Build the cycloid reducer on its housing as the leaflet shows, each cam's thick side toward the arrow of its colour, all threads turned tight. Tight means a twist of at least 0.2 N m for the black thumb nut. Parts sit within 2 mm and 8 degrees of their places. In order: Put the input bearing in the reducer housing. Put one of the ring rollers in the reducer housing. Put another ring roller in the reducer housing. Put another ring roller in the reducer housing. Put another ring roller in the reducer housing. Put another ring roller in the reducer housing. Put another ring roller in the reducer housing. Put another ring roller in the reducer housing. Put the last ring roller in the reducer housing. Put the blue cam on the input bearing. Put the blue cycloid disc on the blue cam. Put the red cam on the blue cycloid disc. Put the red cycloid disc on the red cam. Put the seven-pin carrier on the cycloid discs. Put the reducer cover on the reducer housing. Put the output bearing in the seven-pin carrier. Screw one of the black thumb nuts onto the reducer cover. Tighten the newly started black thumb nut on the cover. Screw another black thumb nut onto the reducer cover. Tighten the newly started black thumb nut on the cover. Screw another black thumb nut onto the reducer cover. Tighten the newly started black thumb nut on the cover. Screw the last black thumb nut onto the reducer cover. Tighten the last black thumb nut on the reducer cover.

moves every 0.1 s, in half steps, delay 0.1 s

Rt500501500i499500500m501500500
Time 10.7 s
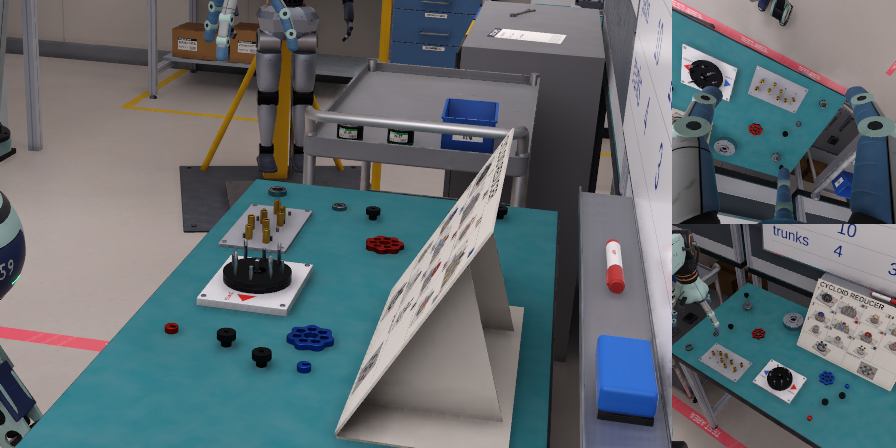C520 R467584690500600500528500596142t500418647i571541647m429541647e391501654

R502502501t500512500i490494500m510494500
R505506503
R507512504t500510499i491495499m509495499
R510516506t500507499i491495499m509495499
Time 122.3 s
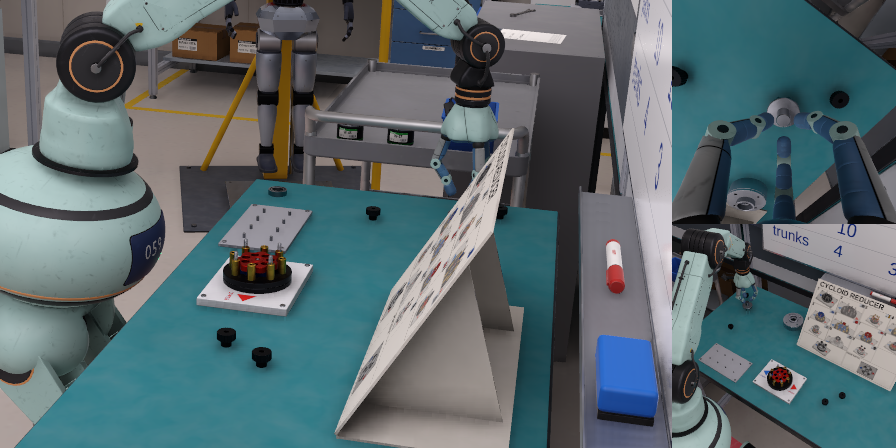C520 R562645704500600500597500477027t500478647i519511647m482510647e489537689

R502528501t500506500i495497500m505497500
R500526500
R498518499t500506500i495497500m505497500
R500512500t500501500i495497500
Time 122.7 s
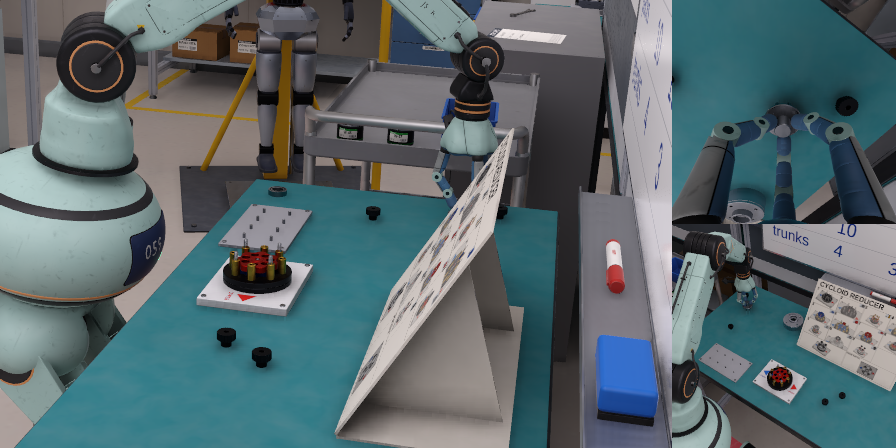C520 R562651704500600500597500477018t500483647i515509647m485509647e491540690

Ri495497499m501500499
Rt500505498i496497498m506497497
Rt500511495i491495494m512493494
Rt500512495i489494493m514492493
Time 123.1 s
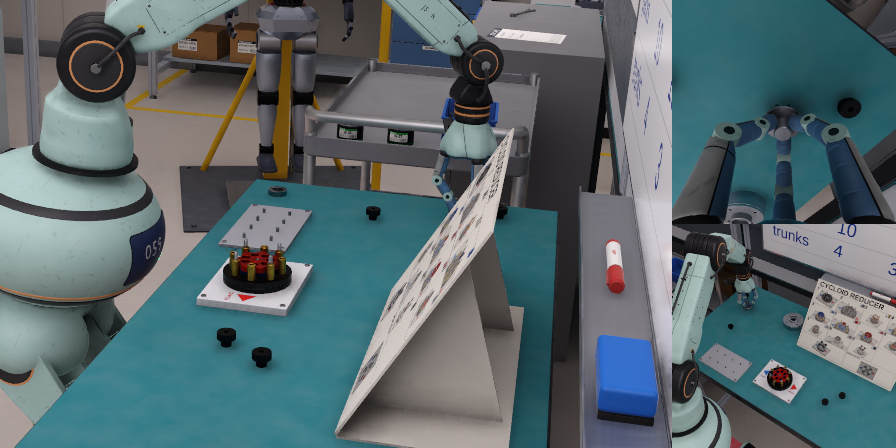C520 R562652704500600500597500477016t500483647i513507647m486508647e491540690

hold
R498496499
R497478498m512492493
R491458492500502500500i489493494
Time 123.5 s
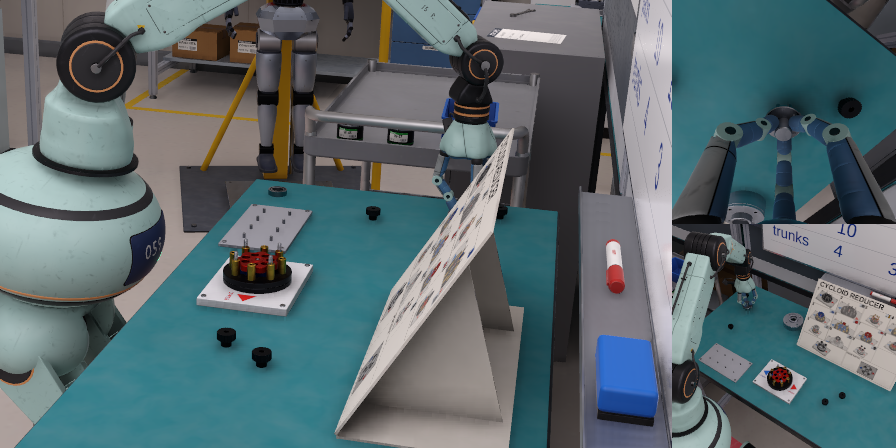C520 R562650704500600500597500477014t500485647i512508646m487508647e491539690

R472444474500504500500
R451440454500508500500
R430446434500510500500t500512495i488492493m514491492
R416458419499512502500t500513494i486491492m515490491
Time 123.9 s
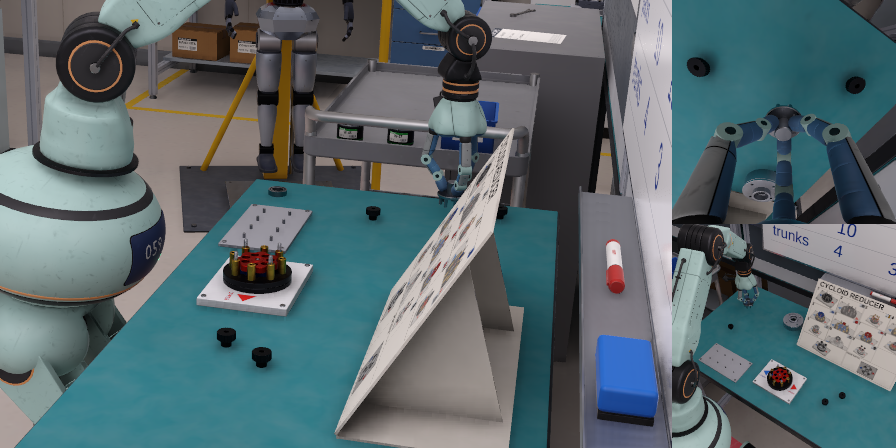C520 R554639697501600500596499473014t500485647i512507646m487508647e484530686

R408468412501514503500t500514493i485491491m517489490
R408476412501514503500
R406482411499514502500
R407484414499514502500
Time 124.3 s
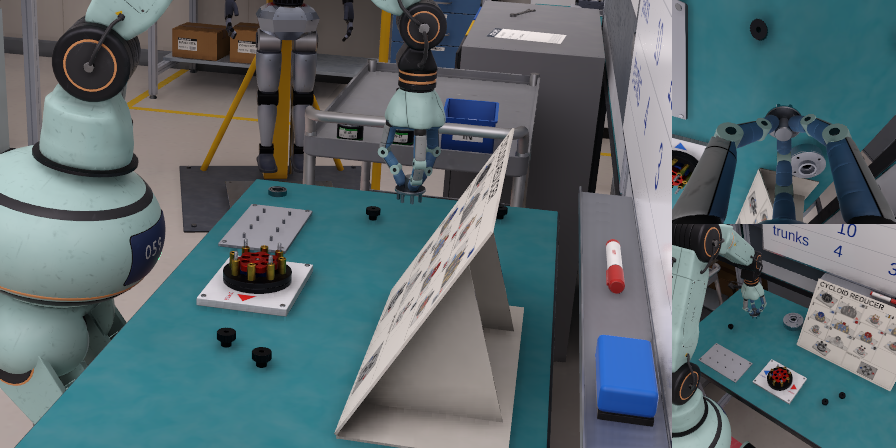C520 R531633675501600501593499462014t500485647i512508646m487508647e466513676

R405484413499514502500
R405484410499514502500
R406484411499514502500
R406484411499514502500
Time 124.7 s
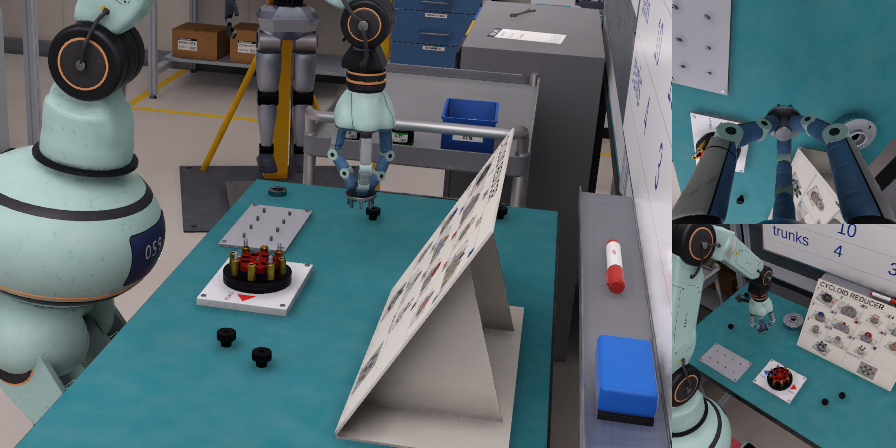C520 R511630656501600501588499453014t500485647i512508646m487508647e451505670

R406486411498514503500
R406492411498514503500
R410502413499514502500
R416514419499514502500
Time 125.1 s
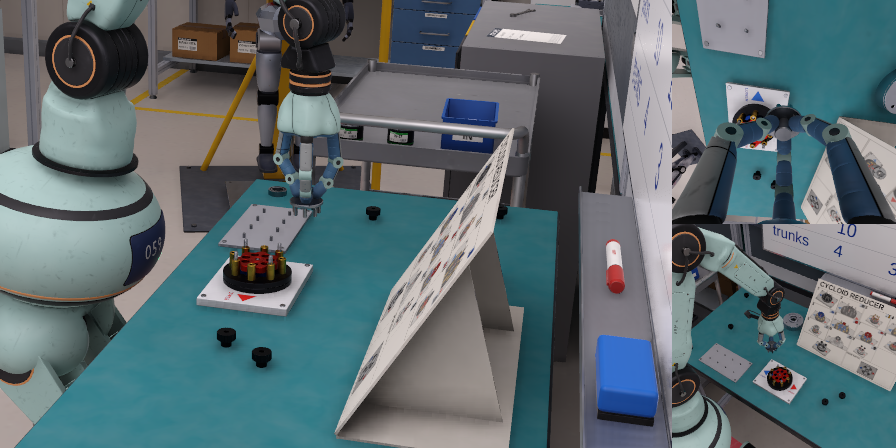C520 R490628637501600501583500444014t500485647i512508646m487508647e441501668

R433528436498514503500
R452542455496514502500
R473542475497510501500
R490532489499506502500
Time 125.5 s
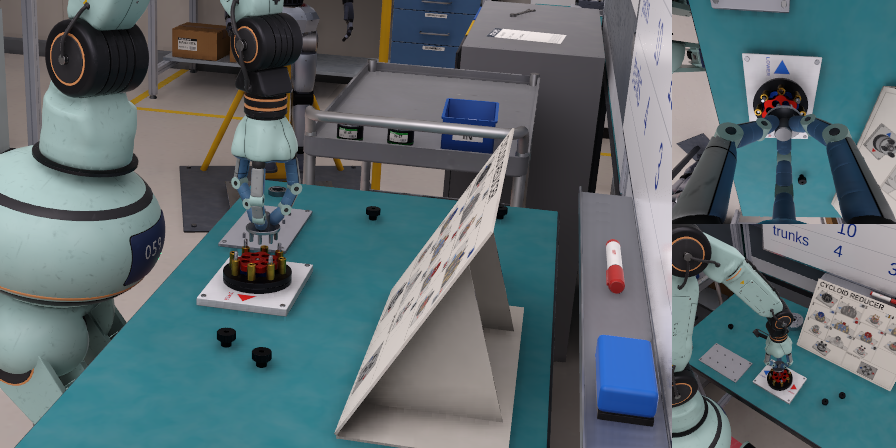C520 R479636627501600501577500436014t500485647i512508646m487508647e443503662

R498518496499504502500
hold
hold
hold
Ri485490491m516488490
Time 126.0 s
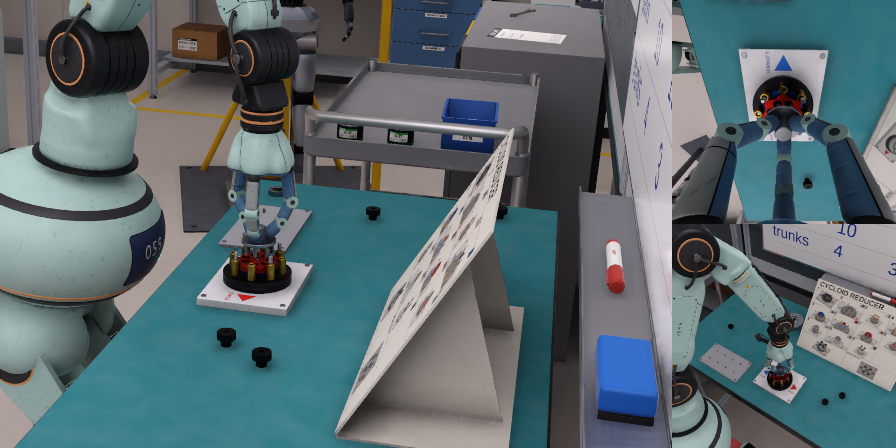C520 R479638627500600500576500435014t500485647i512508646m487508647e445504661

hold
hold
R499502502500498500500
R499504502500494500500
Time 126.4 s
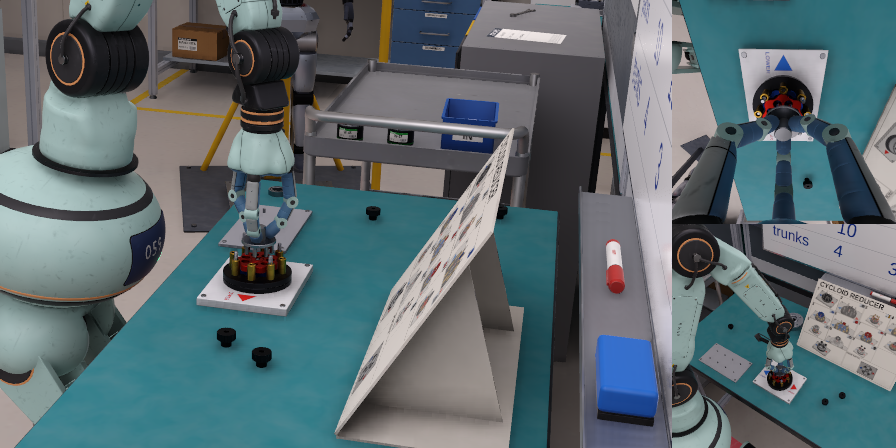C520 R479638627500600500576500435014t500485647i512507646m486507647e445504661

R497506501500494500500
R497508501
R500510500
R500510500
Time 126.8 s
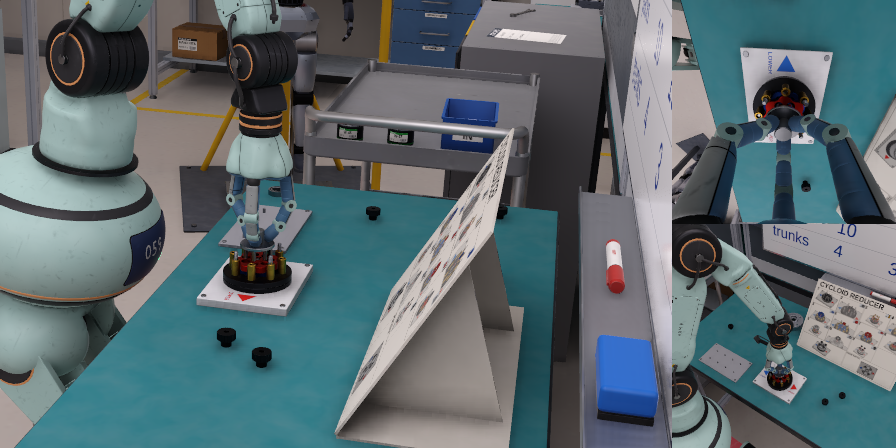C520 R479640627500600500578500437014t500485647i512507646m486507647e445504660

R500508500
R500508500
R500508500
R500510500
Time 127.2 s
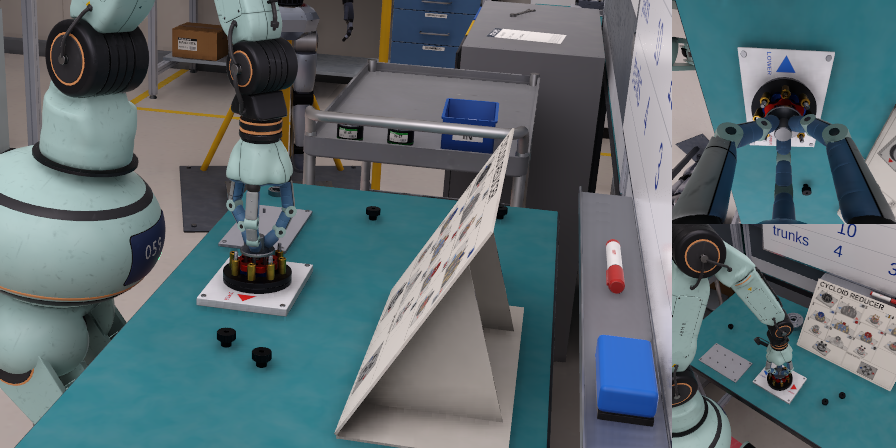C520 R479642627500600500578500437014t500485647i512507646m486507647e447505659

R500510500t500507497i493495496m509494496
R500510500t500500499i499500500m501500500
R500506500t500498500i502501500m498501500
Rt500496500i503502500m497502500
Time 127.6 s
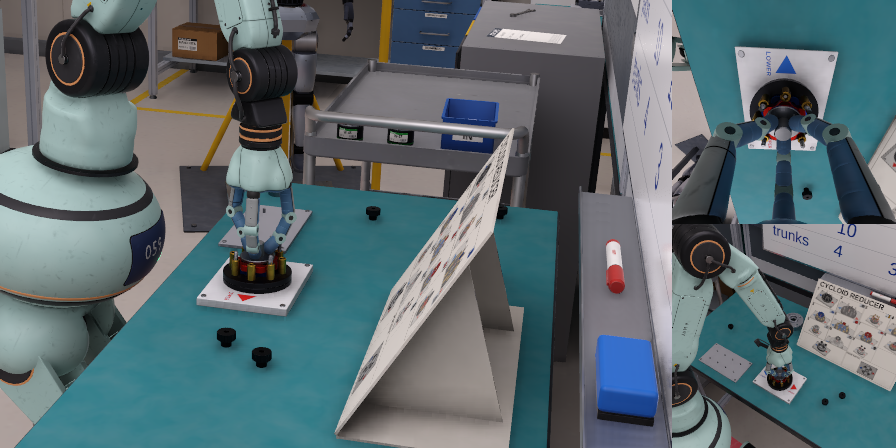C520 R479644627500600500578500437016t500483647i513508647m485508648e449506658

R500500500t500496500i504502500m496502500
Ri503502500m497501500
hold
R500494500i501500500m500500499
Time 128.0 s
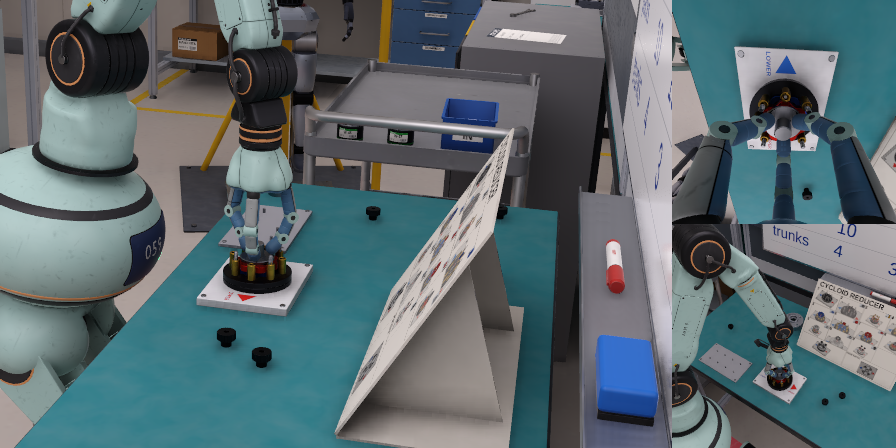C520 R479644627500600500578500437024t500479647i516510647m482510647e449506657

R500486500i501500500
R502476501t500501500
R502470501
R509470505500498500500t500489500i510506500m490506500
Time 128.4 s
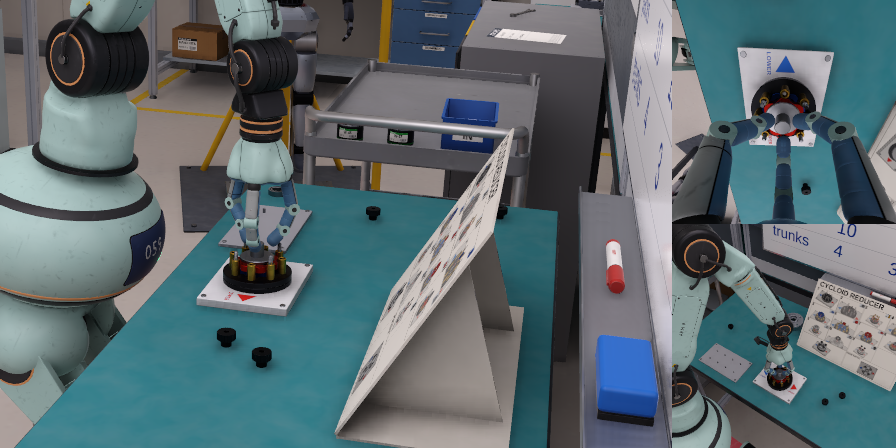C520 R479641627500600500578500437025t500479647i517510647m482510646e447505659

R522474511500494500500t500477500i521512500m480512500
R535482519500488500500t500468500i529516500m472517500
R547486526500482500500t500473499i525514500m475515500
R559488531500480500500
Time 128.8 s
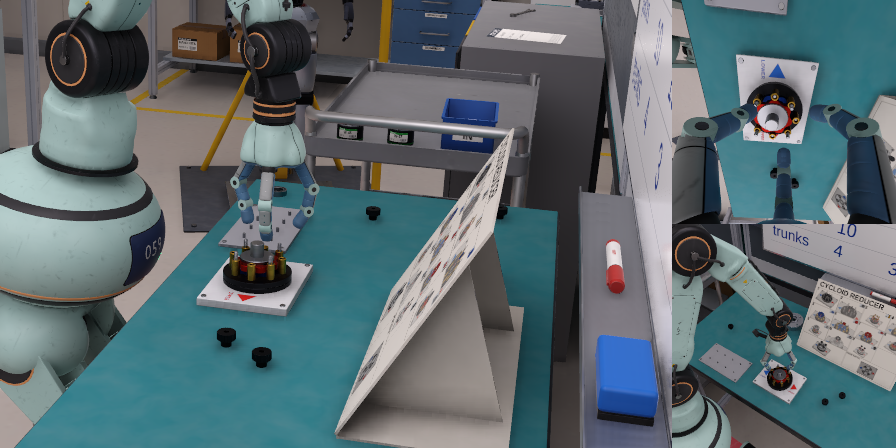C520 R485635630500600500582500442078t500452648i540523647m460523647e444503663

R565492535502480501500i507504499
R569496537503482499500
R572498536501482498500
R574496533501482498500
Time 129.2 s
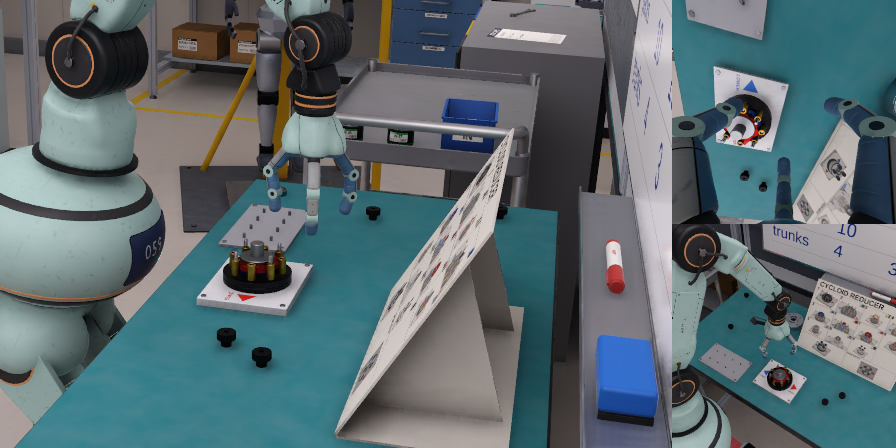C520 R499634638500600500589500455101t500441646i551529647m449529647e449505664

R574496528501480498500
R575496522501480498500
R578496519500482500500
R578496514500482500500
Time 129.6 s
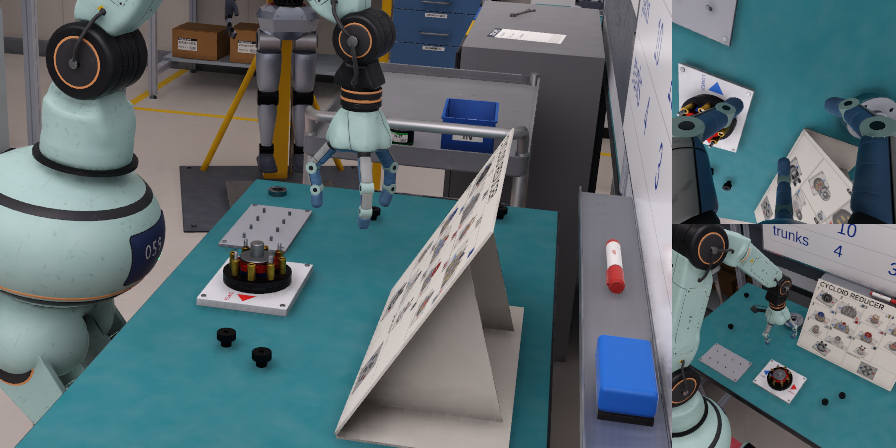C520 R516633643500600500595500469102t500441646i551529647m449529647e457509665

R579498508501480498500
R581498502501480498500
R578498498501482498500
R579498494501482498500
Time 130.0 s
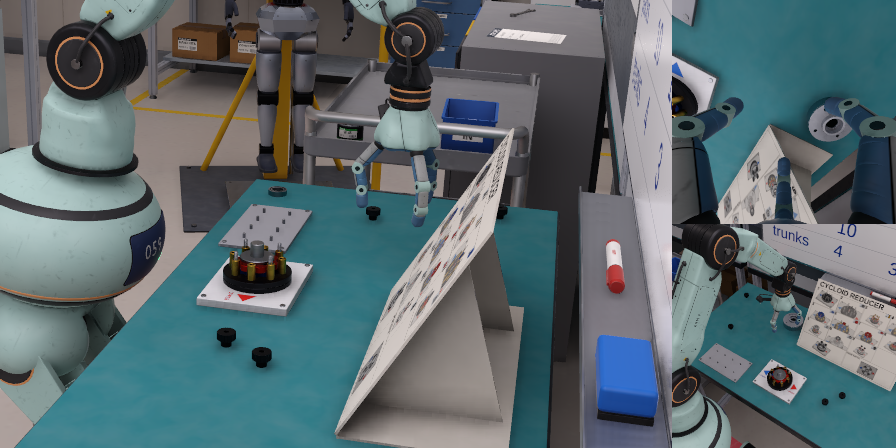C520 R533632645499600500598501483102t500441646i551529647m449530647e467515664

R577502493500480500500
R572510492498480499500
R565520493499482497500
R554528492501482498500
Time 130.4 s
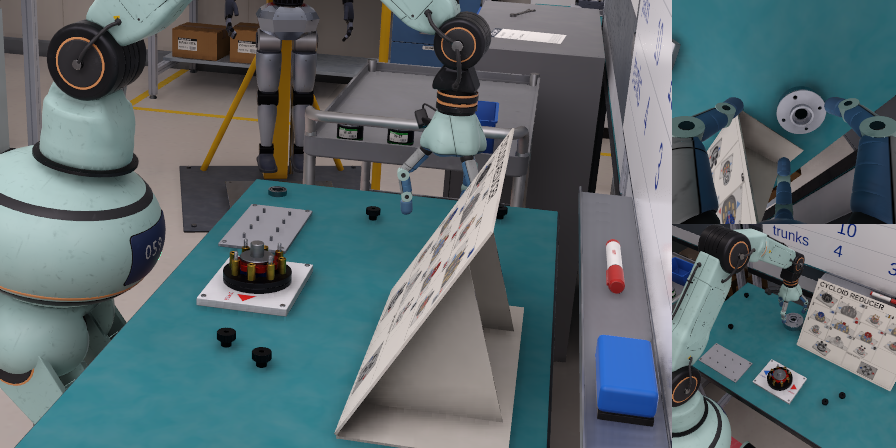C520 R549633643499600500600501497102t500441646i551529647m449530647e477524663

R540534496501480498500
R525536497499480497500
R513536498498482499500
R505528499498484499500
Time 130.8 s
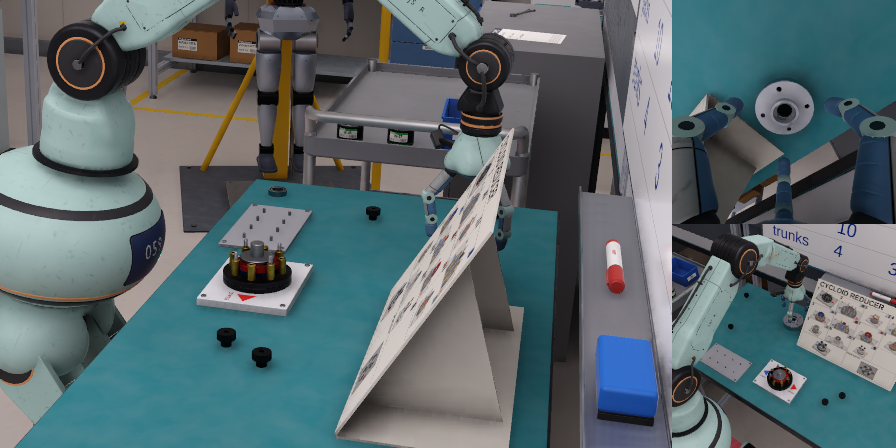C520 R557641642500600500599500512102t500441646i551529647m449530647e485533661

R503520499501490498500
R500512500501494498500
hold
hold
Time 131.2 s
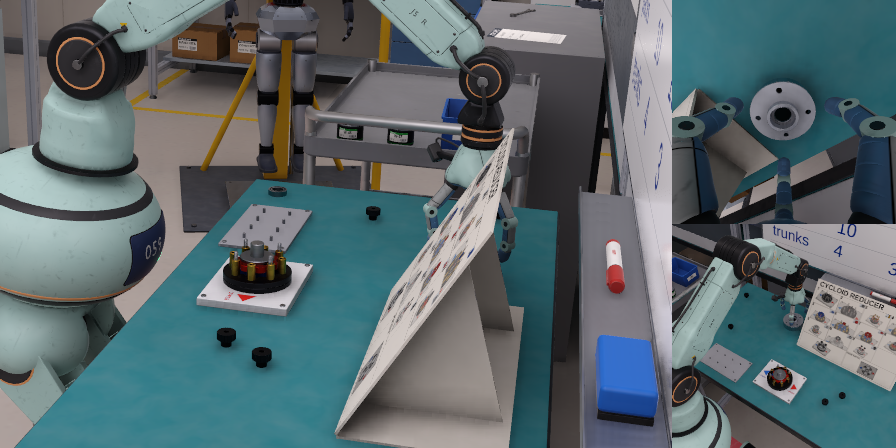C520 R558645642500600501598500519102t500441646i551529647m449530647e487536661

hold
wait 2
R499514502
R498528503
R499536502
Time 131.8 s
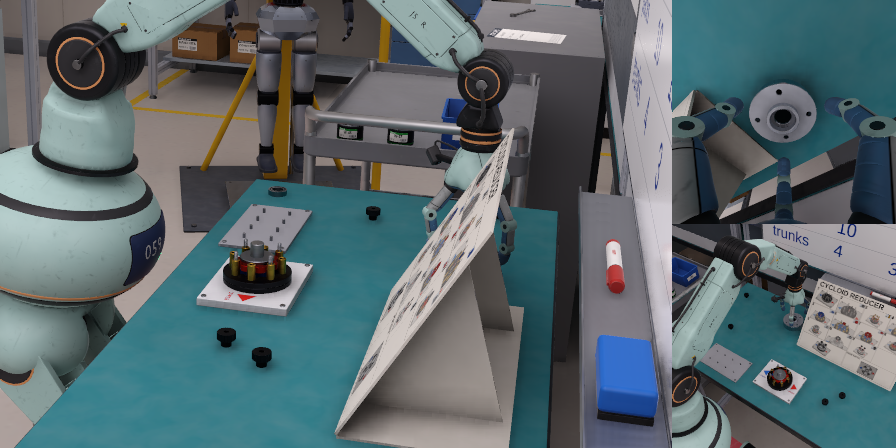C520 R557647642500600500598500519102t500441646i551529647m449530647e487536661

R500534500t500507500i495497500m504498500
R498532499
R498526499t500505500m504498500
R500516500t500496500i495497500m504498500
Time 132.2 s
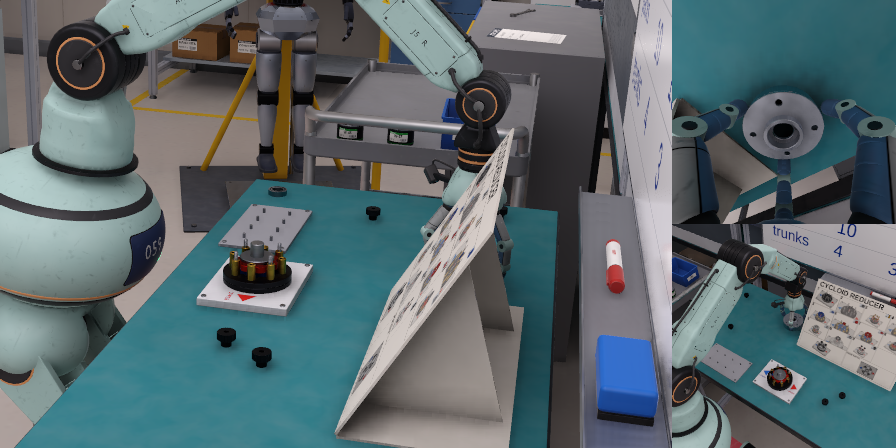C520 R557654642500600501598500519093t500447646i547527646m452528647e489540660

Rm504498500
Rt500498500i499499500m501499500
Rt500510500i488493499m512493499
Rt500519498i477487496m523487496
Rt500524497i470483493m531483493
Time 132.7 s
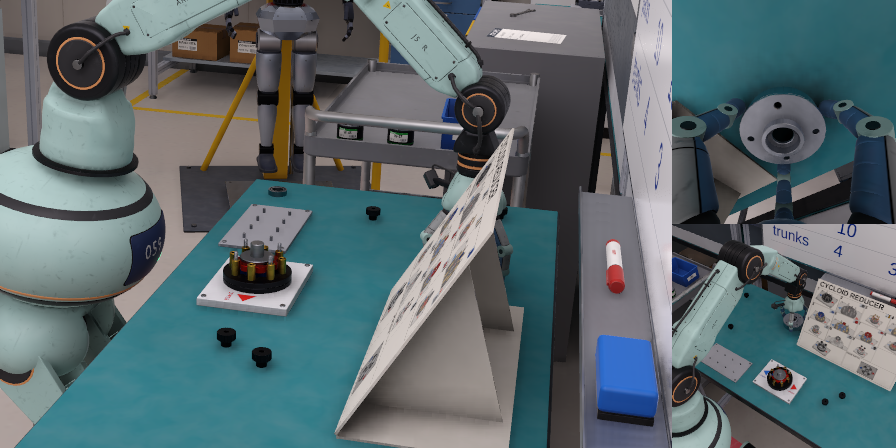C520 R557655642500600500598500519090t500445647i545525646m453526647e490541660

Rt500522497
hold
R497488501
R490470501
R467454504500502500500i471485492
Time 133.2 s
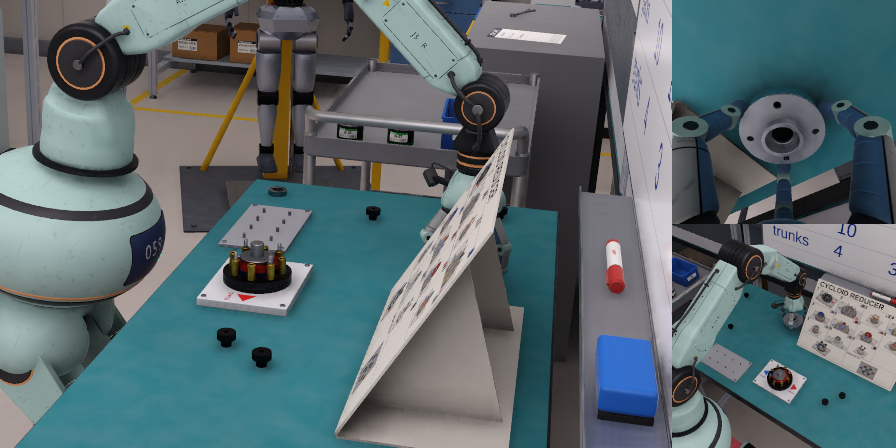C520 R556652643500600501598500519087t500447646i544524646m455526646e489539660

R432450508500504500500
R399452509499508502500
R377462510499510502500
R368470507500512500500
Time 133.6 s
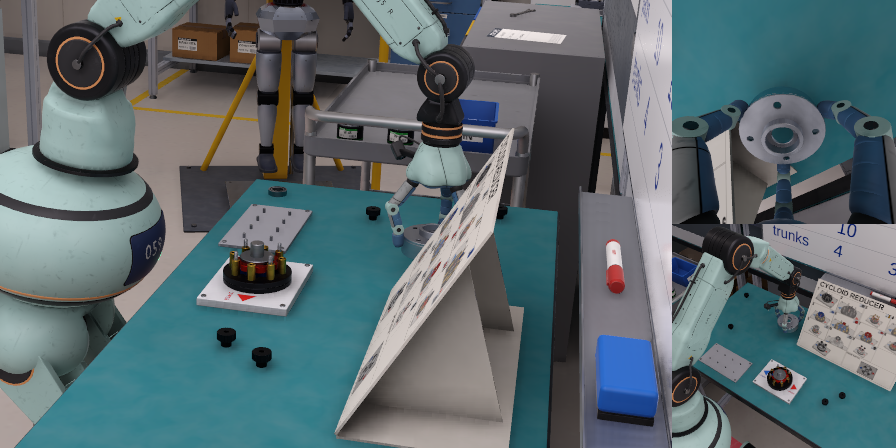C520 R540644644500600500599500515087t500447646i544524646m455526646e479526662

R365472496502512501500
R366472482501512503500
R370474468501512503500
R373476454501512503500
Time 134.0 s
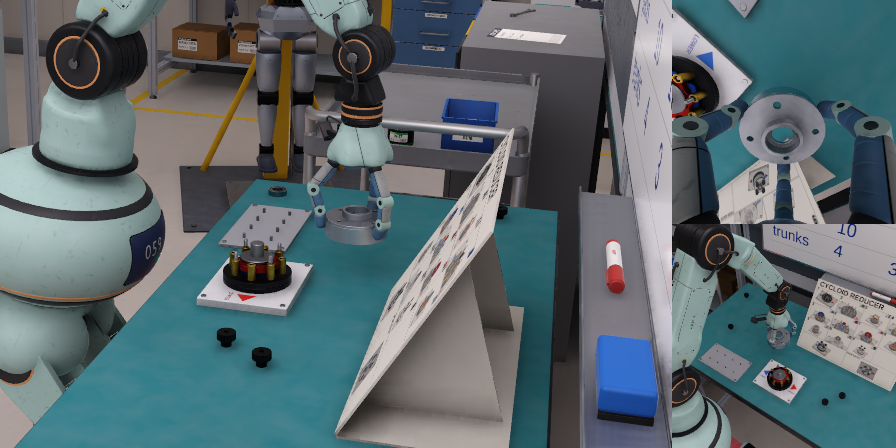C520 R511638642501600500600499506087t500447646i544524646m455526646e461511664

R378478443501512503500
R393484445499512502500
R409492453498512503500
R436504464498510503500
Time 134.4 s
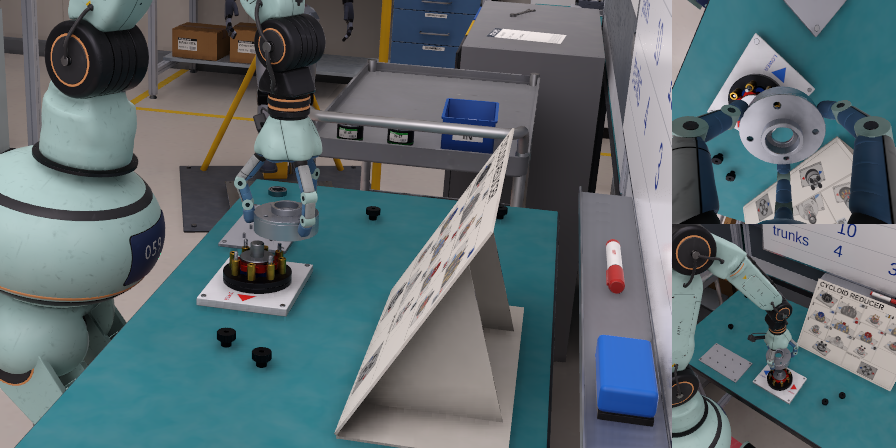C520 R486634631501600501600499497087t500447646i544524646m454526646e445503664

R462516477501506503500
R485516491499504502500
R495508497499502502500
R498502499
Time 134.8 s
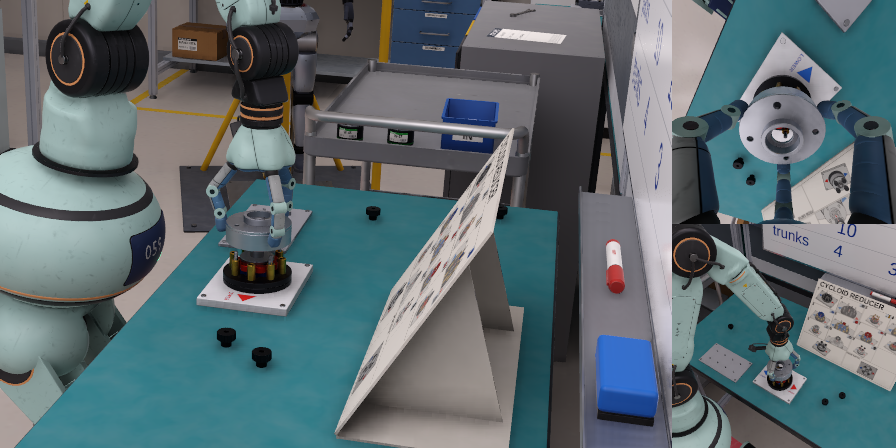C520 R479637627500600500600500493087t500447646i544524646m454526646e443503662

hold
hold
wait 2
R502502501
R502506501i470486493m530485493
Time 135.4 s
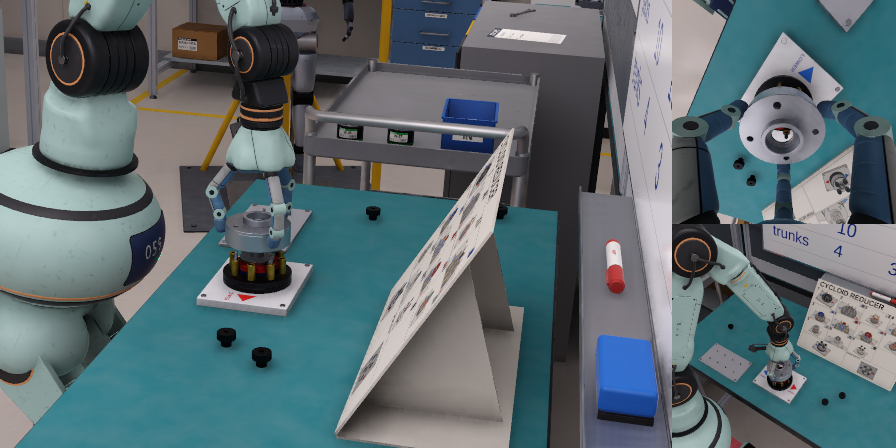C520 R479637627500600500600500493087t500447646i544524646m454526646e444503662

R500508500
R500510500
R500510500
R500510500
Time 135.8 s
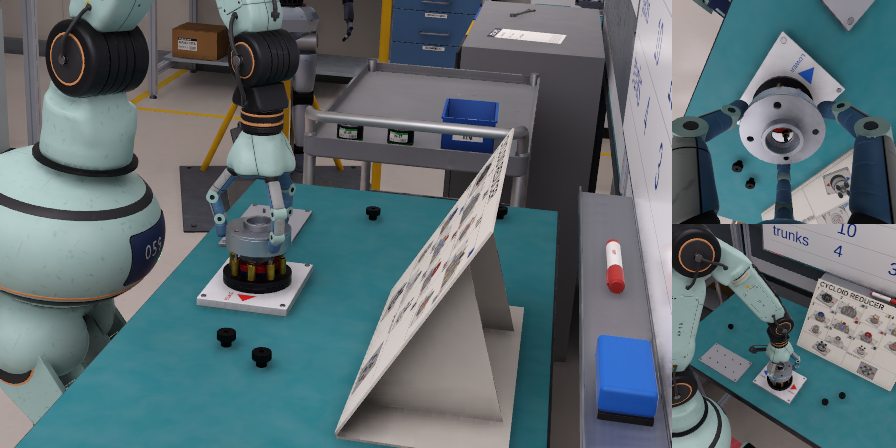C520 R479639627500600500600500493087t500447646i543525646m454526646e445504661

R500510500
R500510500
R500510500
R500510500
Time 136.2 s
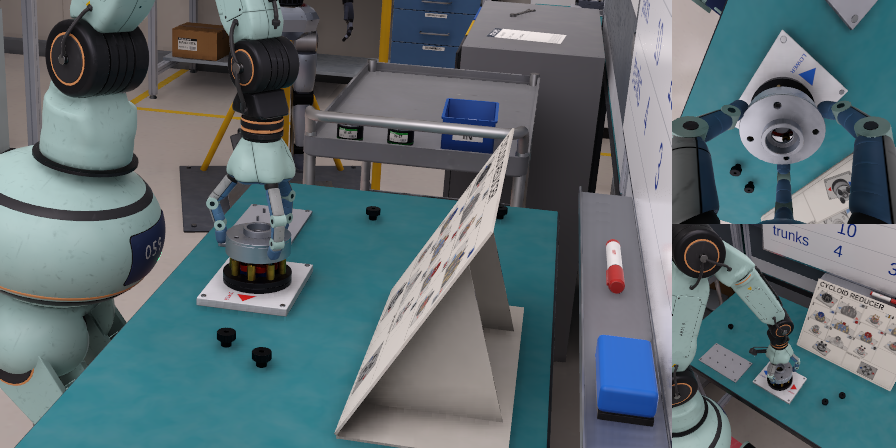C520 R479642627500600500600500493087t500447646i543525646m454526646e447505659

R500508500
R500508500
R500510500
R500510500
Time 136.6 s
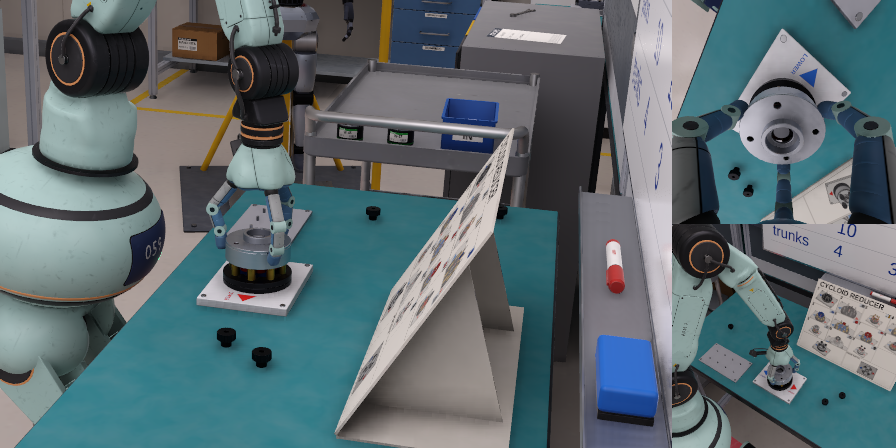C520 R479644627500600500600500493087t500447646i543525646m454526646e448506658

R500510500
R500510500
R500510500
R500510500t500516498i478489495m524489496
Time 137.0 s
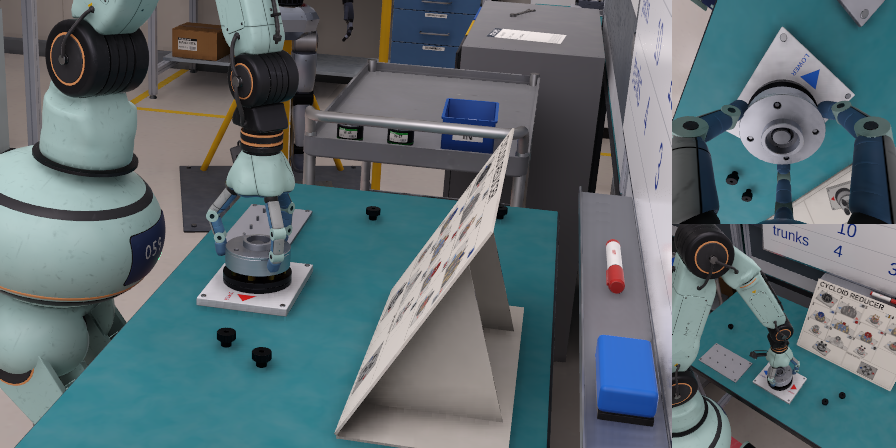C520 R479646627500600500600500493087t500447646i543525646m454526646e450507656

R500510500t500506500i492496500m508496500
R500508500t500499500i501501500m499500500
R500506500t500497500i502501500m497501500
Rt500496500i503502500m497502500
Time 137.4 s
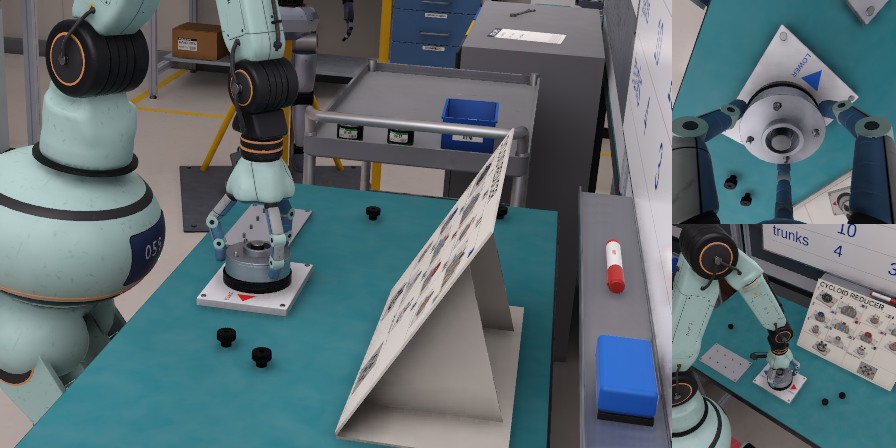C520 R479648627500600500600500493091t500446647i545526647m453527647e452508655

Rt500497500
Rt500499500i503502500m499501500
R500496500
R500476500i502501500
R499456502
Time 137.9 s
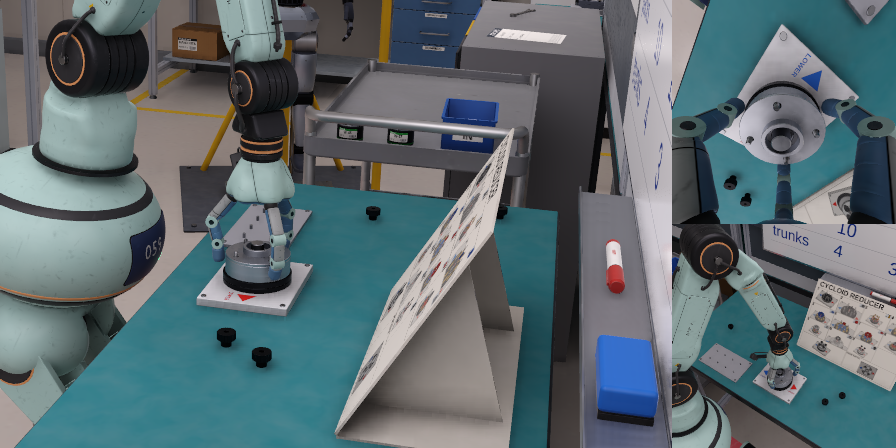C520 R479648627500600500600500493097t500443647i548528647m451528647e452508655

R500450507
R504454516t500506500i495497500m505497500
R513468548t500512500i490494500m510494500
R520486580t500511500i490494500m510494500
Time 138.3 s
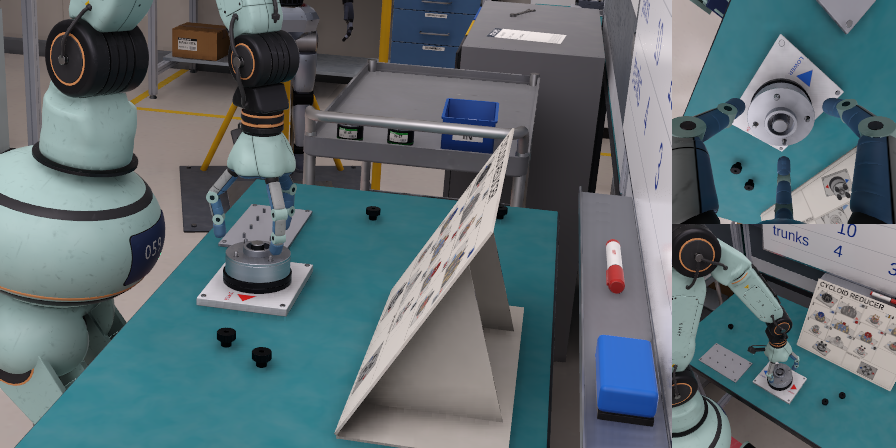C520 R480637630500600500600500493091t500446647i547527647m453527647e443503664

R527502607t500510500i490494500m510494500
R531510624t500511500i489494500m511494500
R528514631t500511500i489494500m511494500
R525514629t500512500i489494500m511494500
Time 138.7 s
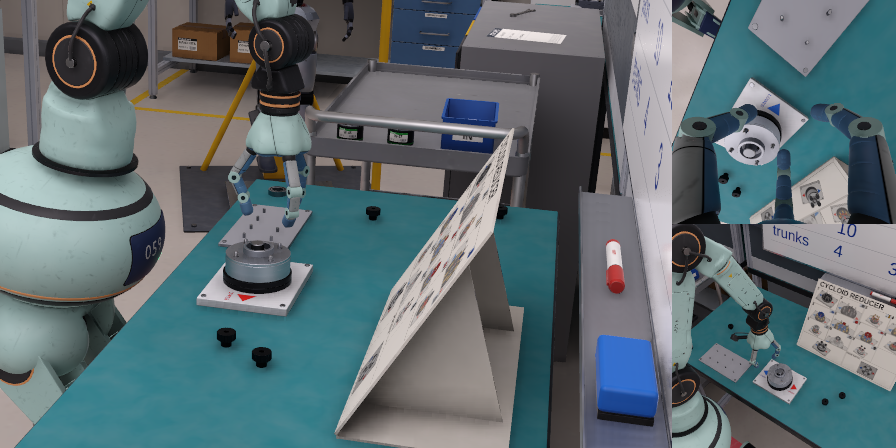C520 R485638651500600499600500493066t500459647i535520647m464520647e443502670

R518516632t500509500
R510516634t500506499i492495498m508496498
R500516635t500504500i496498500m504498500
R493516636t500506498i492496497m507496497
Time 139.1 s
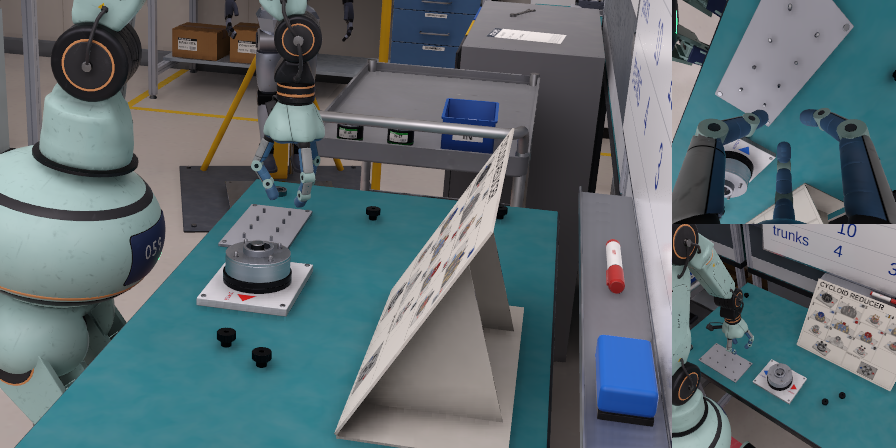C520 R489641679500600499600500493040t500472646i524514646m475514646e447503677

R486516636t500513495i484491493m515491493
R478516634t500502499i497498499m502498499
R474516629t500504499i495497498m506497498
R471518625t500493504i509505505m492505505
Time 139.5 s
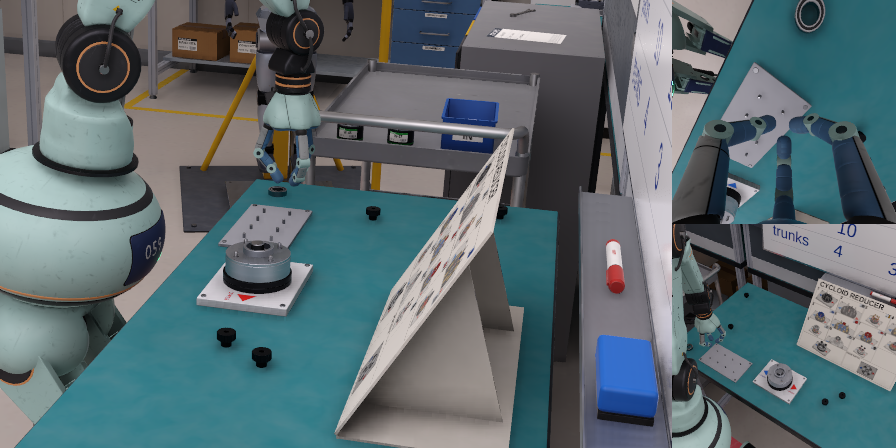C520 R487644708500600498600500493017t500481643i513508642m486508642e451505687

R476522607t500495503
R480526584i507504503
R487528553
R493528526
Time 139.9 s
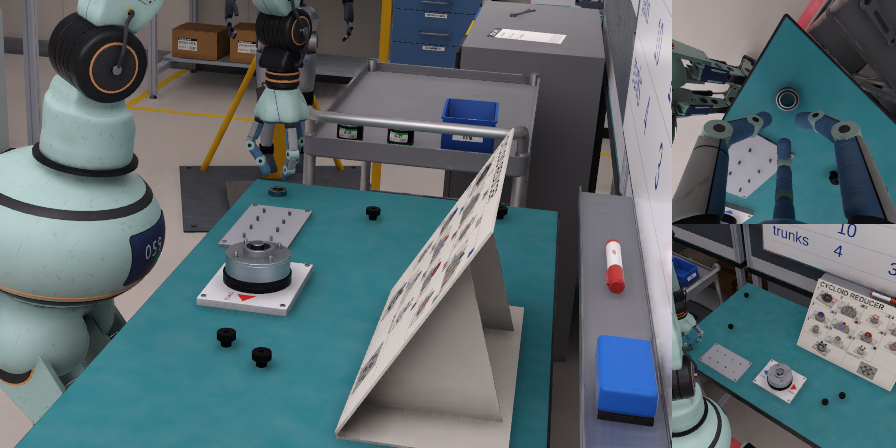C520 R482648731500600499600499493032t500475647i521512647m479512647e455509700

R498516511
hold
hold
hold
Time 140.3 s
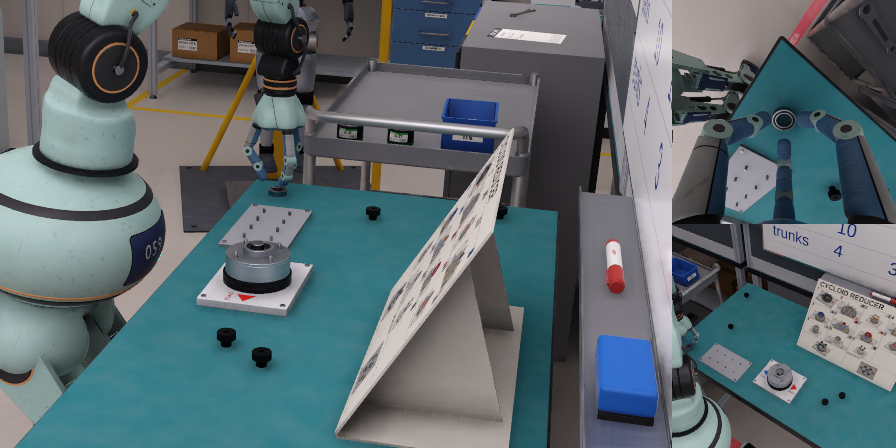C520 R481652734500600500600500493034t500475647i522513647m478513647e457511704

hold
R501506498
R504514498
R503518499
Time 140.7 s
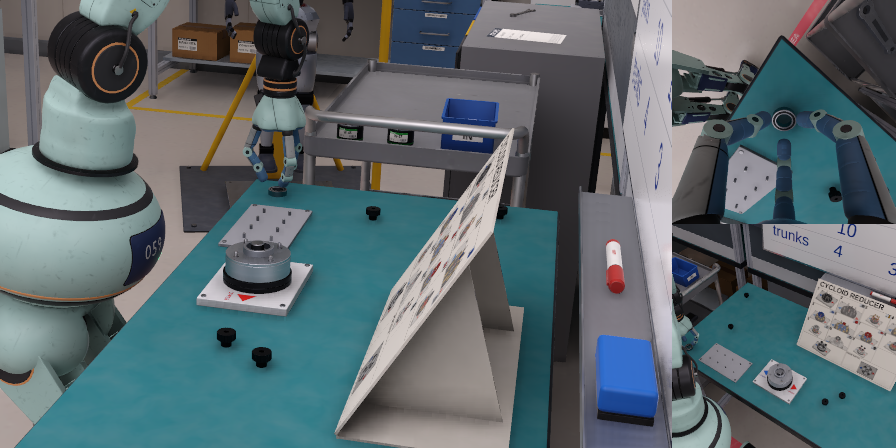C520 R481653734500600500600500493034t500475647i522513647m478513647e458511704

R500516500
R500514500
R500510500
R500506500
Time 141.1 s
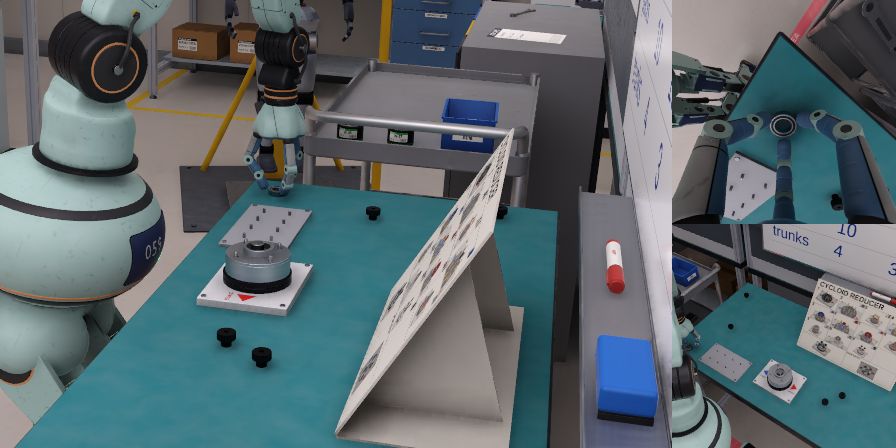C520 R481656734500600500600500493034t500475647i522513647m478513647e460514706

hold
hold
Rt500506500i496497500m505497500
hold
Rt500506500i495497500m502498500
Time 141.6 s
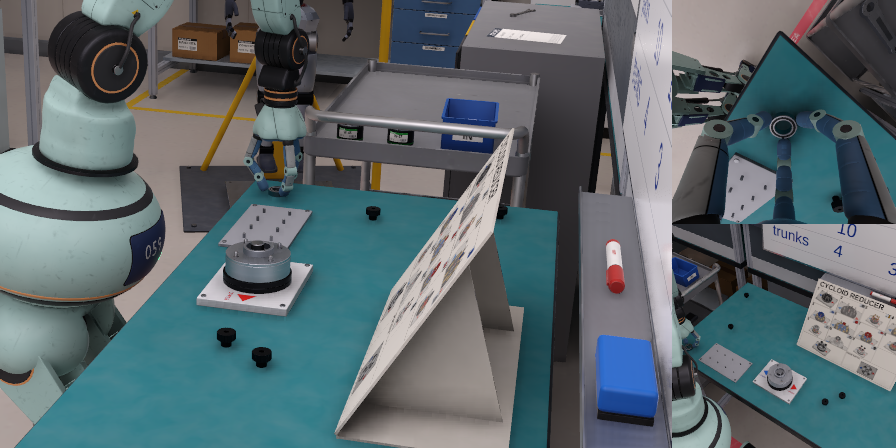C520 R481656734500600500600500493032t500476647i521512647m479512647e461514706

Rt500503499i498499500m503498499
Rt500507496i493496496m509494495
hold
Rt500506497
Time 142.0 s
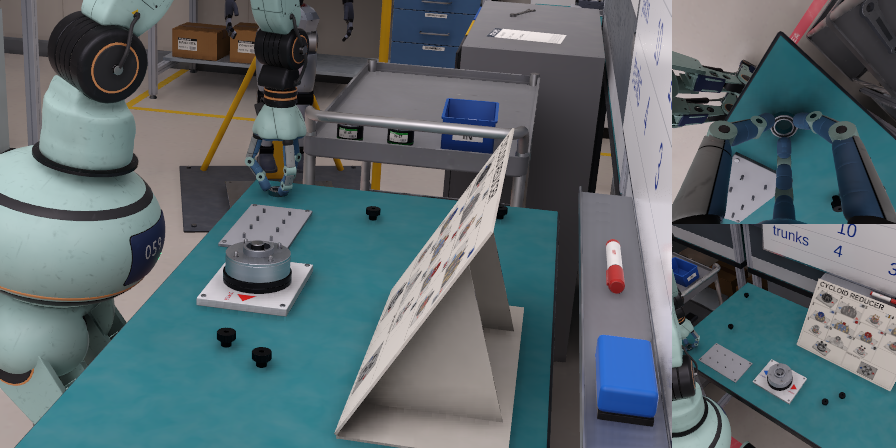C520 R481656734500600500600500493024t500480646i517510646m482510646e461514706

Ri495497498m506497498
Rt500503500i494497498m507496498
Rt500504499i493496497m508496497
Rt500505498i492496496m509495496
R501500498t500506497i491495495m510494495
R501484494t500507497i490494495m511494494
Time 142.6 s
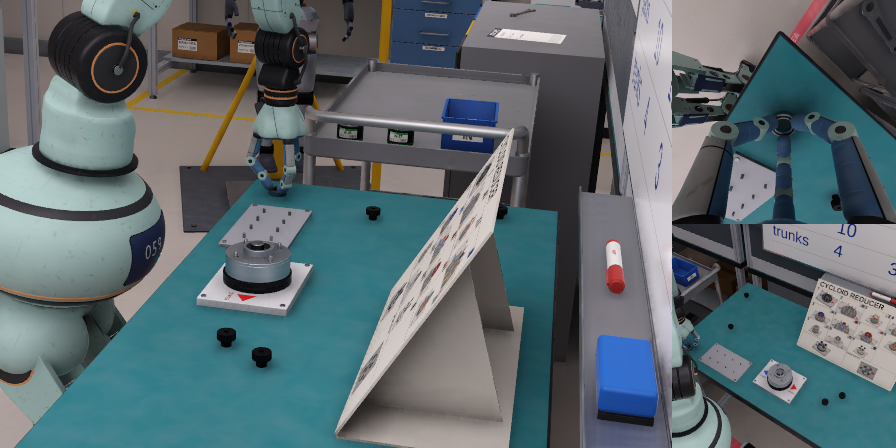C520 R481656734500600500600500493019t500483645i516509645m484509646e460514706

R504464481i489494495m512493494
R510454452t500506498i491495496m510495496
R518454420m510495495
R524460393t500507497i490495495m510494495
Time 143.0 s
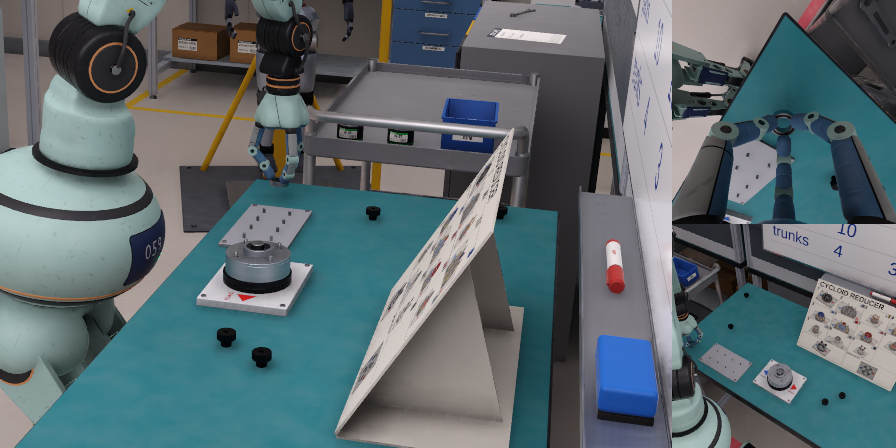C520 R483648727500600500600500493019t500483646i516508646m484509646e456509700

R527466374t500508496i488495494m512493494
R527472367t500509496i487494493m513492493
R523476365t500510495i486493492m514492492
R515476367
